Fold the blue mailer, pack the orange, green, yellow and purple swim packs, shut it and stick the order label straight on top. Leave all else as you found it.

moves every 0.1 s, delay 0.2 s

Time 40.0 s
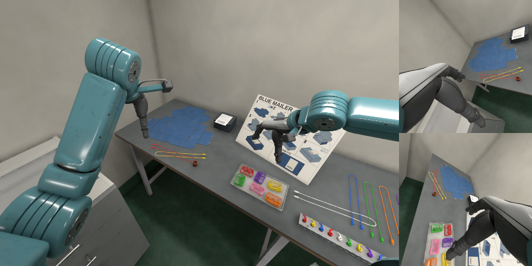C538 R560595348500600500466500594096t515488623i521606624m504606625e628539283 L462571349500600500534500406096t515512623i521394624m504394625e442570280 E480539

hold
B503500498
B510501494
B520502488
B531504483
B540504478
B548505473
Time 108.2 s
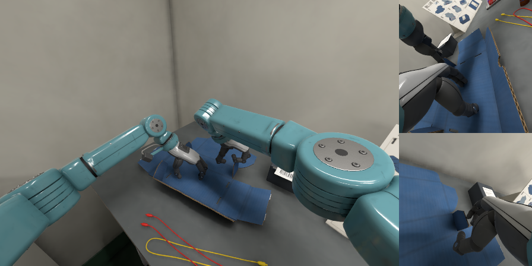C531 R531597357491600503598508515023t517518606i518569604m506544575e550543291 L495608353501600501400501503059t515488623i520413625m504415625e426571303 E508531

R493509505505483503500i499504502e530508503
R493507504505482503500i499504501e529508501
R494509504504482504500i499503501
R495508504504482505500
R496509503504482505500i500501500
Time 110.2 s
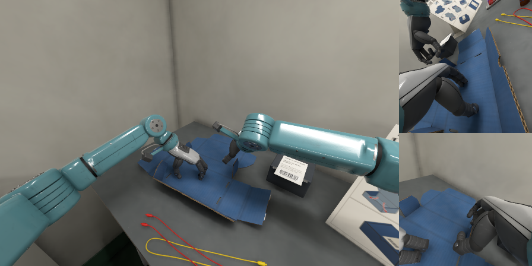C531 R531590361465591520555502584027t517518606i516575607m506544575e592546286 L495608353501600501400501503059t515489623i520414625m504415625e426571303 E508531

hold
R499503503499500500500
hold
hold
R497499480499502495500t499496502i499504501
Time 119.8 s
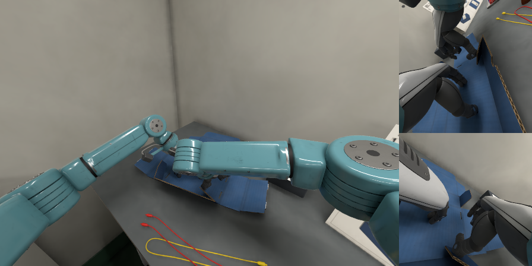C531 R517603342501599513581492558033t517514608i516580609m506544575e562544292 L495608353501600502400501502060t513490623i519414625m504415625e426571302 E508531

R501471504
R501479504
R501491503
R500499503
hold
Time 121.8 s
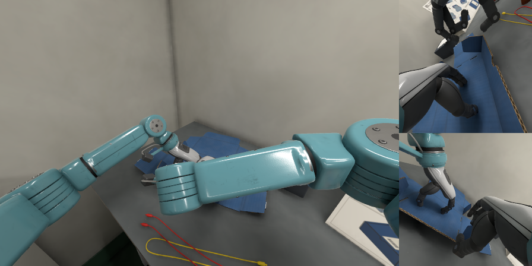C531 R508593328507596526549474583033t516514608i516580609m506544575e564537292 L495608354501600502400501502060t513490623i519414625m504415625e426571302 E508531

R503521509
R508508520
R510500524
R510498522
R508498520
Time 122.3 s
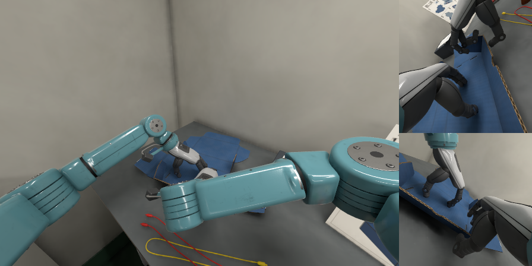C531 R509602331507596526548474584033t516514608i516580609m506544575e564545292 L495608353501600502400501502060t513490623i519414625m504415625e426571302 E508531

R507498517t500501500
R505499512
R501500505
R496500495e496496500
R493498488
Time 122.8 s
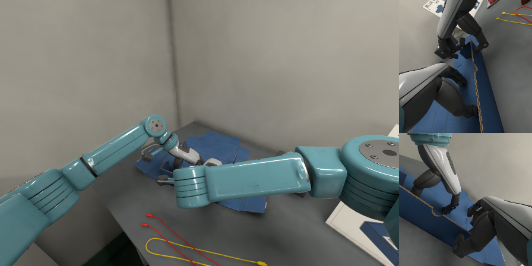C531 R513601338507596526548474584033t516514609i516580609m506544575e567544292 L495608353501600502400501502060t513490623i519414625m504415625e426571302 E508531

R492492485
R494484488
R495474491
R496469494
R498479498
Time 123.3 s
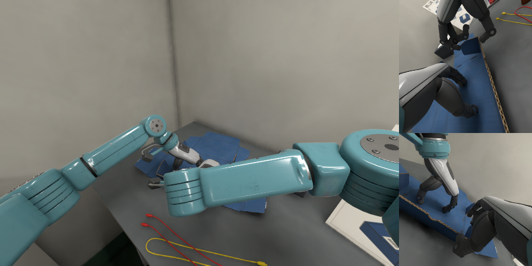C531 R510595332506596526548474584032t516515608i516580609m506544575e566542292 L495608353501600502400501502060t513490623i519414625m504415625e426571302 E508531

R499493501
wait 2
Rt500499501i500501502
Rt501495507i500506509m499501511
Rt502487513i502516515m498509531
Rt499479513i504520512m498538546
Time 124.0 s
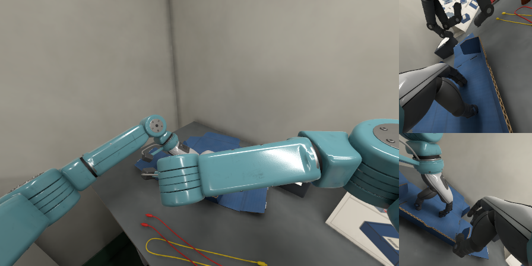C531 R509587330507596526548474584032t516515608i515580609m506544575e566538291 L495608353501600502400501502060t513490623i519414625m504415625e426571302 E508531

Rt496479507i505515506m499559537
Rt500487502m500552518
Rt501495500i502503500m501525502
Rt501498500i501503500m500510500
Rm500504500
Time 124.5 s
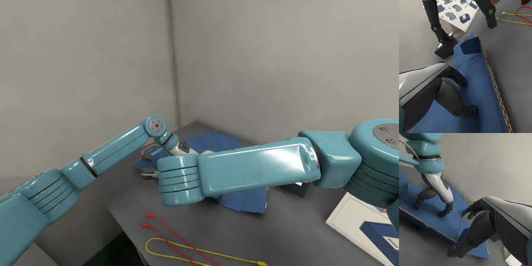C531 R509587330507596526548474584095t515490623i520603625m504596626e566538291 L495608353501600502400501502060t513490623i519414625m504415625e426571302 E508531

Rt499499500
hold
hold
R508499508497493500500t500502501i500494502m500498500e516493498
R515497515495486500500t500507502i500488502m500492500e532490496
R520496518494483501500t500511501i500485501m500488500
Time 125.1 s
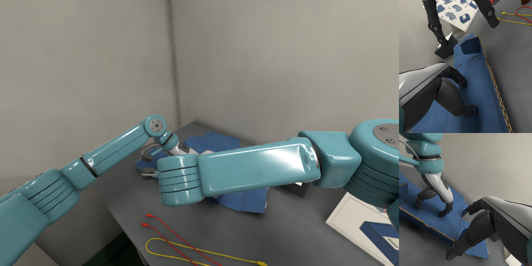C531 R509587330507596526548474584096t515488623i521606624m504606625e566538291 L495608353501600502400501502060t513490623i519414625m504415625e426571302 E508531

R519496517493482501500t500513501i500489500m500488500
R519495517494482501500t500511500i500491499m500488500
R519496517494483501500t500510500i500490500m500488500
R519496517494483501500t500510500i500489500m500488500
R519496518493483501500t500510500i500495500m500494500
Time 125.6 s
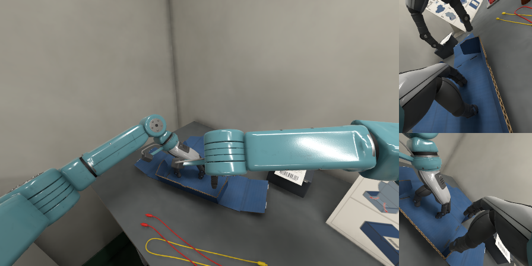C531 R517585336500598518525482595076t515501625i521590626m504593625e584534288 L495608353501600502400501502060t513490623i519414625m504415625e426571302 E508531

R519496518494483501500t500508500i500496500m500495500e524500489
R518497518494482501500t500501500i500496500m500498500e518499491
R517497518494482500500t501511499i500489499m500493499
R516499520495482500500t500499500i500499500m500499500
R514502521496482501500t500511498i500496499m500496499
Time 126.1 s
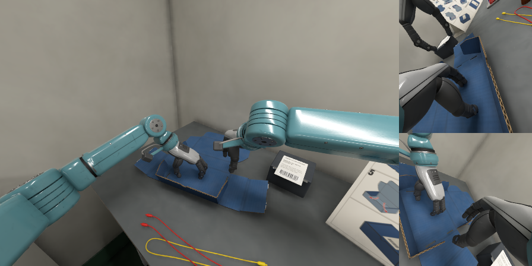C531 R527582344495600505491494599049t515514625i521578626m504580625e597534283 L495608353501600502400501502060t513490623i519414625m504415625e426571302 E508531

R511504523497482501500t499497500i500506500m500501500
R508506524498482501500m500501500
R507507525499482501500
R507509526499482500500
R506509526500481500500
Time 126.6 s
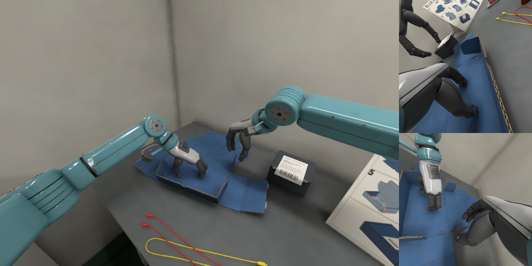C531 R534582354493600496459501591043t515518624i521576625m504577625e598539283 L495608353501600502400501502060t513490623i519414625m504415625e426571302 E508531

R505510526500482501500
R505512524500483501500
R504515520500485500500
R503518516500488500500
R502524511500492500500
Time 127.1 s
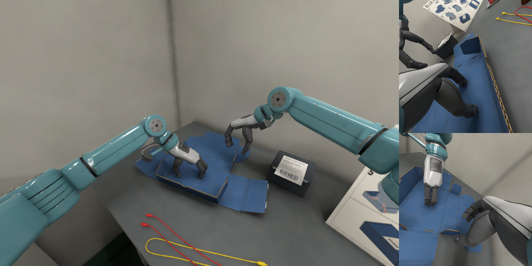C531 R537586366493599493432500574047t515516624i521578625m504578625e585545288 L495608353501600502400501502060t513490623i519414625m504415625e426571302 E508531

R500528507500496499500
R499530503500498499500
R499529502
R500520501
hold
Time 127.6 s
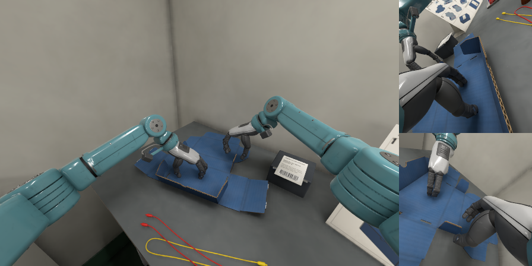C531 R537597370494599492423500564047t515516624i521578625m504578625e571550291 L495608353501600502400501502060t513490623i519414625m504415625e426571302 E508531

R500503502
hold
hold
Rt500506500i500496500m500495500
hold
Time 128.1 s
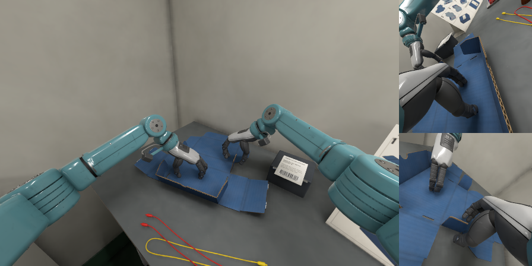C531 R537602370494599492423500564047t515516624i521578625m504578625e571553291 L495608353501600502400501502060t513490623i519414625m504415625e426571302 E508531

Rt500506500i500496500
Rt500505500i500496500m500495500
Rt500504500i500496500
Rt500504500i500496500m500496500
Rt500505500i500496500m500496500
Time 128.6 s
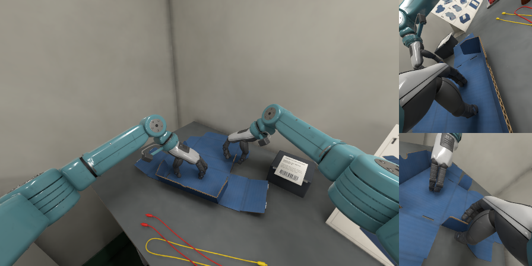C531 R537602370494600492423500564033t515523625i521572625m504571625e571553291 L495608353501600502400501502060t513490623i519414625m504415625e426571302 E508531

Rt500505500i500496500m500496500
Rt500505500i500496500m500496500
Rt500505500i500496500m500496500
Rt500505500i500496500m500496500
Rt500505500i500496500m500495500
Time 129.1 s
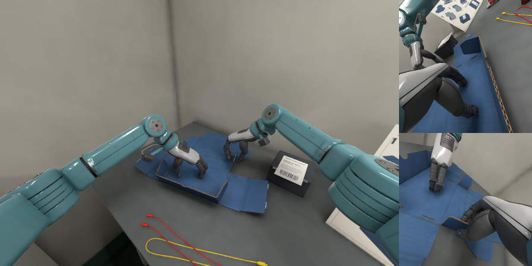C531 R537602370494600492423500564021t515530625i521566625m504565625e571553291 L495608353501600502400501502060t513490623i519414625m504415625e426571302 E508531

Rt500505500i500496500m500495500
Rt500505500i500496500m500495500
Rt500505500i500495500m500495500
Rt500505500i500495500m500495500
Rt500501499i500495500m499500500
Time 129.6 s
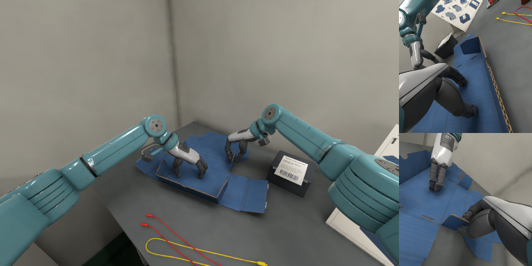C531 R537602370494600492423500564007t515537625i521560625m504558625e571553291 L495608353501600502400501502060t513490623i519414625m504415625e426571302 E508531

Rt500500499i500495500
Ri500495500m500500499
Rt500505499i500499499m500498499
Rt501511497i500497498m501496499
Rt501512497i500497498
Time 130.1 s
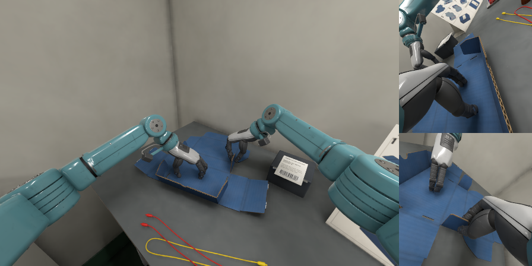C531 R537602370494600492423500564003t515537624i521553626m504557625e571553291 L495608353501600502400501502060t513490623i519414625m504415625e426571302 E508531

Rt501512496i500495498m500495498
hold
Ri499494497m500494497
Rt501512496
Rt502513495i499493497m501493497
R500500502t502515494i500492497
R499496499
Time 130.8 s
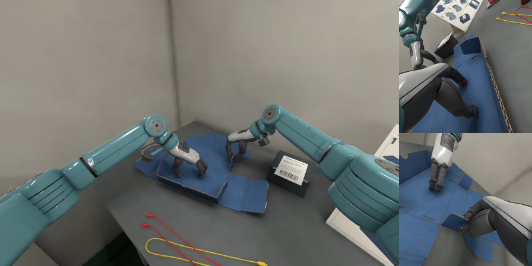C531 R537602370494600492423500564000t515540624i520553624m504557625e571553291 L495608353501600502400501502060t513490623i519414625m504415625e426571302 E508531

R497492495
R495491492499500501500
R494491490e521495496
R493492489
R493493489
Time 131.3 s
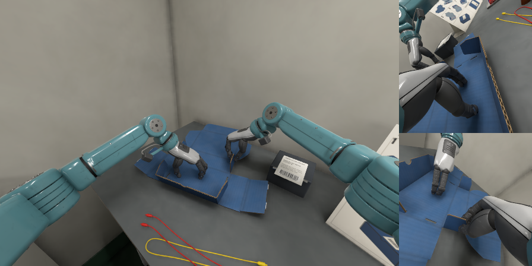C531 R536599367494599492423500564000t514541624i521553625m504557625e578553290 L495608353501600502400501502061t513490623i519414625m504415625e426571302 E508531

R492495488
R492498488t506514495m500493497
R492500487
R492503486
R492507486
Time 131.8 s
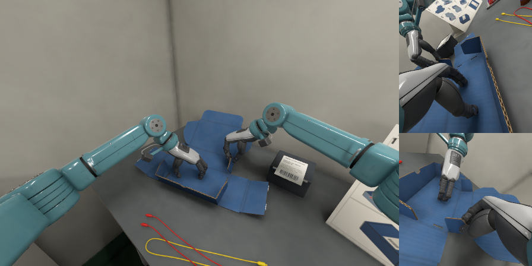C531 R533596361493599492423500564000t512541624i521553625m504556625e587551288 L495608353501600502400501503061t513490623i520414625m504415625e426571302 E508531

R492510487t508514495
R493512487
R493514488
R496512493
hold
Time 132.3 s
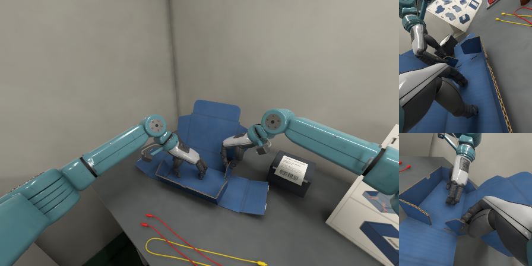C531 R530597354493599493423499564000t513541624i521553625m504556625e592552286 L495608353501600502400501502061t513490623i520414625m504415625e426571302 E508531

hold
hold
R500508501499500500500t508523490i498486494m500491496
Rt509530485i498481491m501489495
Rt509531484i498481490
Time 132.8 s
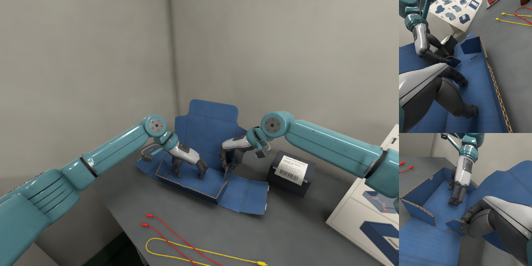C531 R529598353493599493423499564000t514541624i522553625m504556625e594553285 L495608353501600502400501502061t513490623i520414625m504415625e426571302 E508531

R500508500i499480490
R499509499m500488494
R498511497
R497512496
R498513495
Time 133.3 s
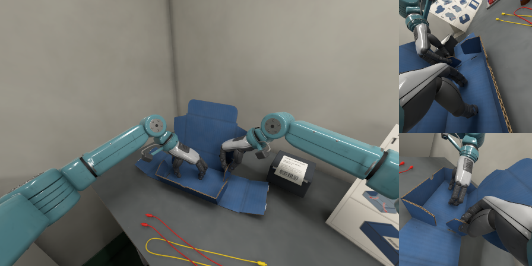C531 R529599352493599493423499564000t515542624i522553625m504555624e594553285 L495608353501600502400501502061t513490623i520414625m504415625e426571302 E508531

R498513496m501490496
R499514496e501501500
R499514497
R499515497
R499517498
